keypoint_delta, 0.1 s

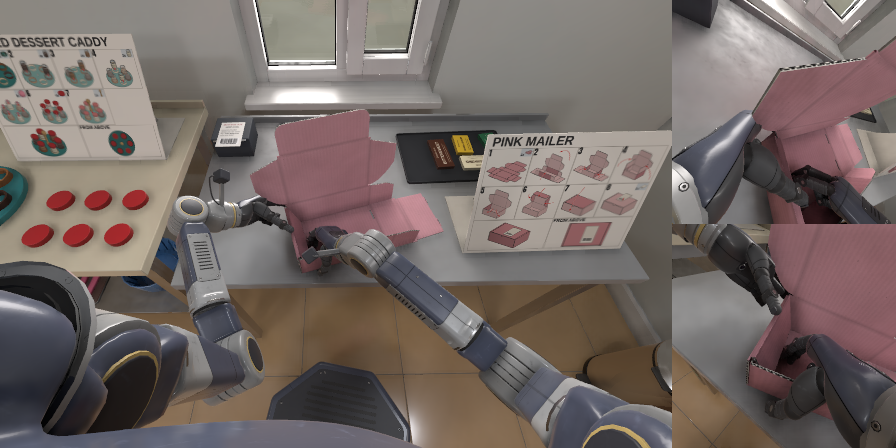R -48 649 327, -33 94 -8, -28 -1 96, 67, tips 15 6 125, 23 89 125, 7 87 125, -9 40 66, -21 39 60. L -113 590 414, 91 39 -13, 5 -41 -91, 96, tips 15 12 123, 24 -98 126, 6 -106 125, -10 -40 66, -22 -39 60. Base. Head 10 57. Camera 1429, 0 83 55, 100 0 0

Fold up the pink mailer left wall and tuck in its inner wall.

R499508500503497491500502499t500500500i502501500m499502502r500500499l500500500 L504508487508506517493496520t500500500i500501500m500500500r500500499l500500500 B500500500
